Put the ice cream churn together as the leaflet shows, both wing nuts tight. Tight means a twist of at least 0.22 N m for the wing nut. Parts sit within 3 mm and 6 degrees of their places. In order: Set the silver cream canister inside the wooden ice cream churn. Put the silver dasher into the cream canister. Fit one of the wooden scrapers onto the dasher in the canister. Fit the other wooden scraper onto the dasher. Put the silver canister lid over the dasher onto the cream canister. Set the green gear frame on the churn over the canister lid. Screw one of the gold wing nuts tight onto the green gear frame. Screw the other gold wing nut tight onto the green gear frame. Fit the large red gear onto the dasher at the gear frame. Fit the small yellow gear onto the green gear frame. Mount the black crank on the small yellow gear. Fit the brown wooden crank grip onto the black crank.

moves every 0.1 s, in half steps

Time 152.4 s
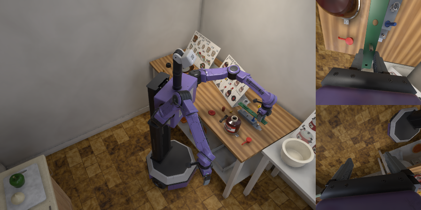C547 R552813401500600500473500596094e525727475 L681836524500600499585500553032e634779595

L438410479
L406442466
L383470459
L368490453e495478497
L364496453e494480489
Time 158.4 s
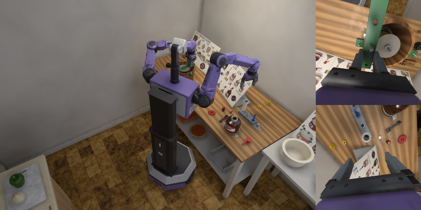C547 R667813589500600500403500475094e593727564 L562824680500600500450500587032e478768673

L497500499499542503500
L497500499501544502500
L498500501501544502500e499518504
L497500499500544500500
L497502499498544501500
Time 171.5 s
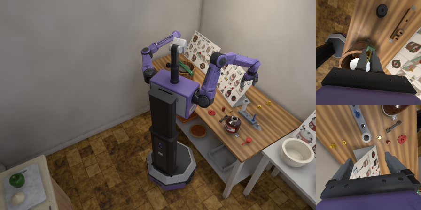C547 R667812589500600500403500475094e593726564 L534826724500600499572501570015e466785677

L525554494
hold
L502510499
hold
hold
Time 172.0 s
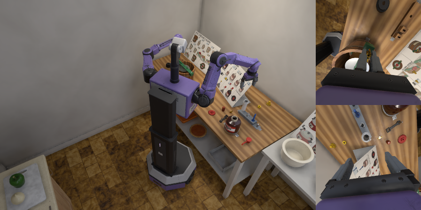C547 R667812589500600500403500475094e593726564 L537833723500600499571501570015e468788677

hold
hold
hold
hold
hold
L497498499499500498500
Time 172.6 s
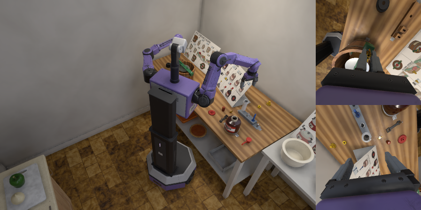C547 R667813589500600500403500475094e593726564 L537833723500600499571501570015e468788677

L496500499
L494506500
L496514501
L498520501
L500522500
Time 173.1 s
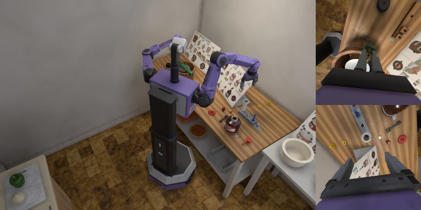C547 R667813589500600500403500475094e593726564 L537835723501600499571500570015e467789677

L500516500
hold
hold
hold
hold
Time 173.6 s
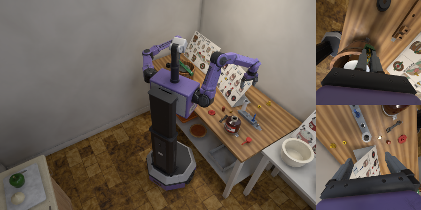C547 R667813589500600500403500475094e593726564 L537837723501600499571500570015e467789677

L498500501500544500500
L498500501502588499500e502516499
L498500501502624499500
L498500501502636499500
L498500501501638497500e502520499
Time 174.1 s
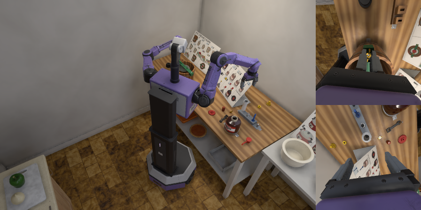C547 R667813589500600500403500475094e593726564 L537837723500600499598500519015e468792677

L496500501501638497500
L496500501501638497500e501528497
L496500501501638497500
L496500501501638497500e503528497
L498500501501638497500
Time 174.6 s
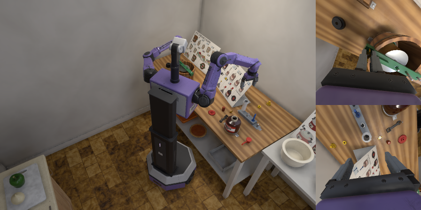C547 R667813589500600500403500475094e593726564 L537837723500600499569499427015e468796676

L499500503501638497500
L499500503501632497500e505522496
L499500503501594497500
hold
L498500501500518500500
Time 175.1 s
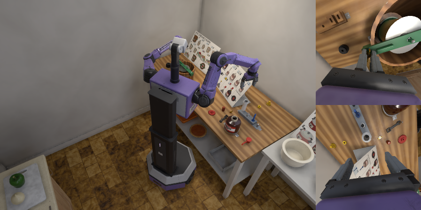C547 R667813589500600500403500475094e593726564 L537837723501600499496499400015e470800676

hold
hold
hold
L498500501500498500510
L498500501500498500507
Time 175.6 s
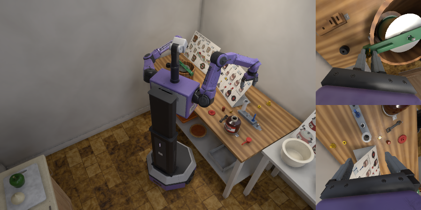C547 R667813589500600500403500475094e593726564 L536837723500600499494499400025e470800676

hold
hold
L502492499
L502482499503500501500
L502478499
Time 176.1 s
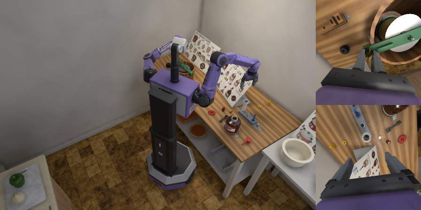C547 R667813589500600500403500475094e593726565 L537836723500600500494500400022e470800676

hold
hold
hold
hold
L500498500500500500525
hold
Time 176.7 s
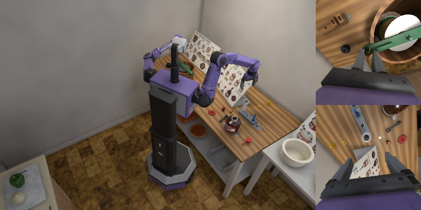C547 R667813589500600500403500475094e593726564 L537834723500600500494500400040e470798676

hold
hold
L500500500500476500500
L500500500500432500500e496490501
L500500500500390500500
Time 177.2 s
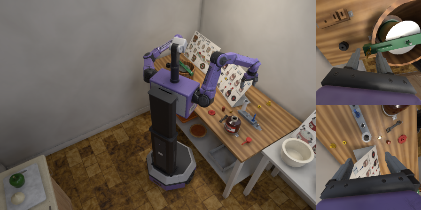C547 R667813589500600500403500475094e593726564 L537834723500600500515500401047e470798676

L500500500500366500500e492482501
L500500500500358500500
L499500498500356500500e494478502
L500498500500356500500
L500500500500356500500e496478501
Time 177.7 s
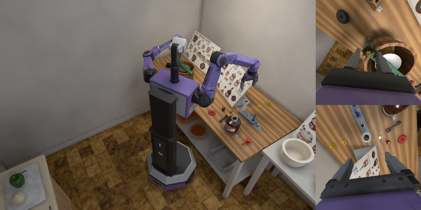C547 R667812589500600500403500475094e593726564 L537834723500600500592500462047e468793677

L500500500500356500500
L500500500500356500500e498484501
L500500500500358500500
L500498500500358500500
L500498500500358500500e496480499
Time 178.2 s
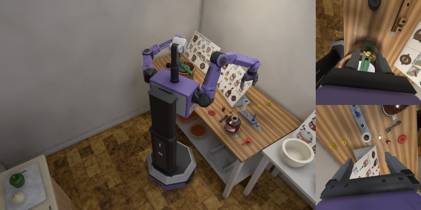C547 R667813589500600500403500475094e593726564 L537834723500600500580500560047e468788677

L499498498500356500500
L499500498500356500500
L500500500500356500500e499476498
L498500501500356500500
L500500500500358500500e499484498
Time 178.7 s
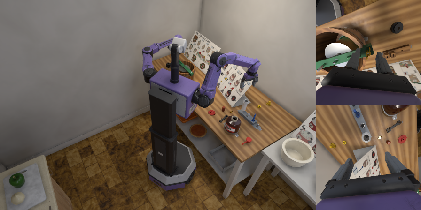C547 R667813589500600500403500475094e593726564 L537834723500600500488500599047e467784676

L500498500500358500500
L500498500500358500500
L500500500500356500500e501478497
L500498500500356500500
L500500500500356500500
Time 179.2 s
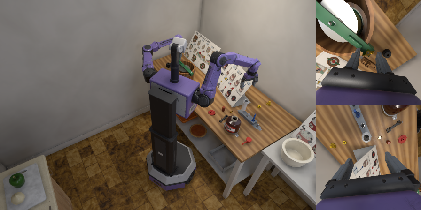C547 R667813589500600500403500475094e593726564 L537834723499600500408499540047e467779676

L500500500499356498500e503476497
L500500500499356498500
L500498500500356500500e501484496
L500498500500358500500
L500500500500358500500
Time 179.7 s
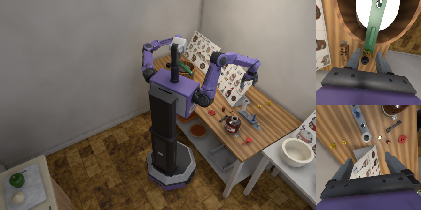C547 R667812589500600500403500475094e593726564 L537834723500600500419500441047e468774675

L500500500500382500500
L499500498500426500500
hold
hold
L498500501500498500460
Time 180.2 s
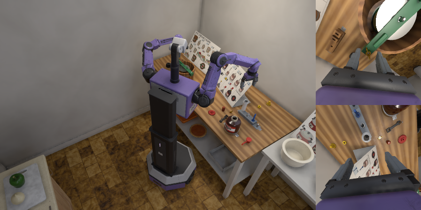C547 R667813589500600500403500475094e593726564 L537834723500600500451500413047e469770675

L498500501500500500460
L500500500500500500460
L500500500500500500486
L500500500
hold
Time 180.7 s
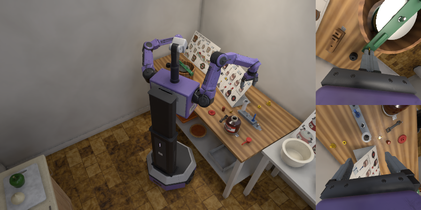C547 R667813589500600500403500475094e593726564 L537834723500600500451500413003e469770675

L500500500500526500500e497512503
L500500500500570500500
L500500500500610500500e493524504
L500500500500634500500
L500500500500640500500e493530504
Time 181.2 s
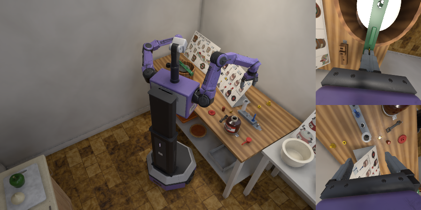C547 R667813589500600500403500475094e593726564 L537834723500600500410500457003e468773675

L500500500500644500500
L500500500500644500500
L499500498500644500500e495528504
L499500498500644500500
L499500498500644500500
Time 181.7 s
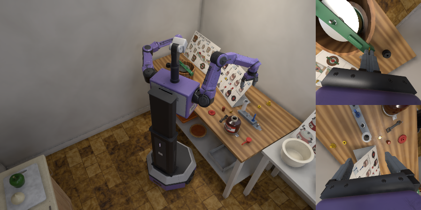C547 R667813589500600500403500475094e593726564 L537834723500600500417500556003e467779676

L497500499500642500500e499522503
L497500499500642500500
L497500499500642500500e499526503
L498500501500644500500
L498500501500644500500e501528502
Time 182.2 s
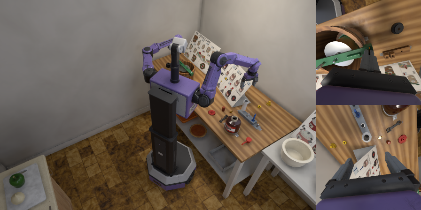C547 R667813589500600500403500475094e593726564 L537834723500600500506500600003e467784677

L498500501500644500500
L498500501500644500500
L498500501500644500500e501522502
L498500501500644500500
L498500501500644500500e504528499
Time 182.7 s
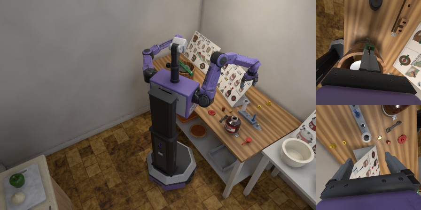C547 R667813589500600500403500475094e593726564 L537834723500600500589500545003e468788677

L498500501500644500500
L499500503500644500500
L499500503500642500500e504522499
L499500503500642500500
L499500503500644500500e506528498
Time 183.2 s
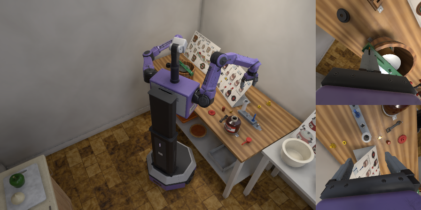C547 R667813589500600500403500475094e593726564 L537834723500600500584500446003e468793677

L501500502500644500500
L501500502500644500500e508526497
L500500500500644500500
L500500500500618500500
L500500500500574500500
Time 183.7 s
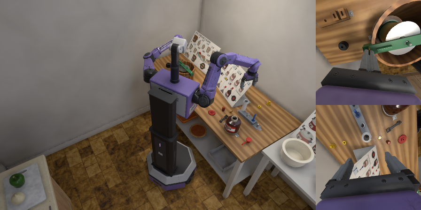C547 R667813589500600500403500475094e593726564 L537834723500600500502500400003e469798676

hold
hold
hold
hold
L500500500500500500540
L500500500500500500540
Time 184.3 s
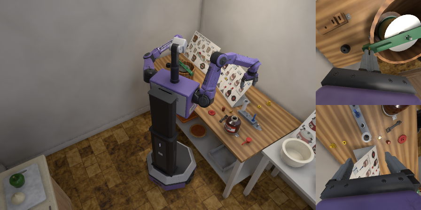C547 R667813589500600500403500475094e593726564 L537834723500600500495500400012e470798676

L500500500500500500535
hold
L500500500500494500500e504508499
L500500500500454500500
L500500500500410500500
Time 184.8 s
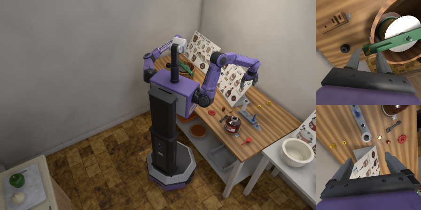C547 R667812589500600500403500475094e593726564 L537834723500600500501500400047e470799676

L500500500500374500500e494482502
L500500500500362500500
L500500500500358500500
L500500500500356500500e494476502
L500498500500356500500
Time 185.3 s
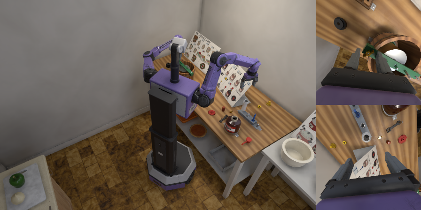C547 R667813589500600500403500475094e593726564 L537835723500600500582500443047e469794677

L500500500500356500500
L498498501500356500500e494478500
L500500500500358500500
L499498498500358500500e496484499
L500500500500358500500
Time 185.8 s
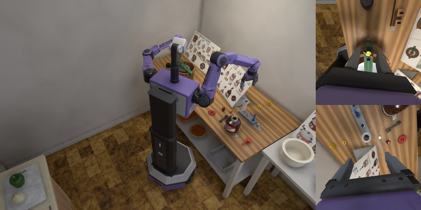C547 R667813589500600500403500475094e593726564 L537834723500600500591500542047e468789677

L500500500500356500500
L500500500500356500500e497476499
L500500500500356500500
L498498501500356500500e497482499
L500498500500356500500
